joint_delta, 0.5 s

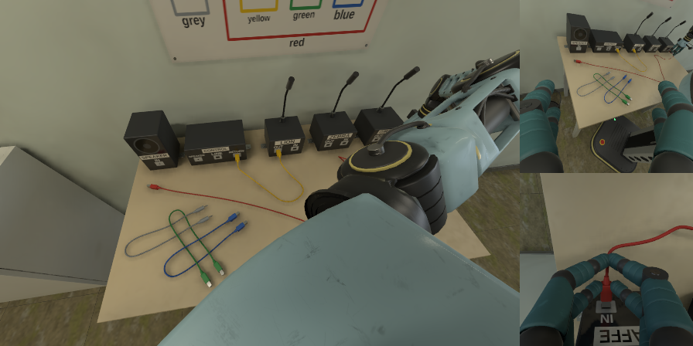R joints 49 106 -110 49 145 -62 -131, 66 -761 47, -3 6 -100, 58 82 4, 0, tips 19 -2 130, 19 7 131, -19 12 130, -19 -12 131. L joints 88 119 -71 126 -26 73 -132, 325 294 362, 31 -81 -49, -81 -49 30, 112, tips 19 66 131, 19 -66 131, -19 -66 131, -19 66 131. Torso joints 651. Base. Head -45 56. Camera 100 -51 579, 39 -39 -83, -71 -71 0

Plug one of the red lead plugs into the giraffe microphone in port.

R507463497444507477496500t500528479i500458464m500460469r500541468 L500499501500499499501500 B500500500
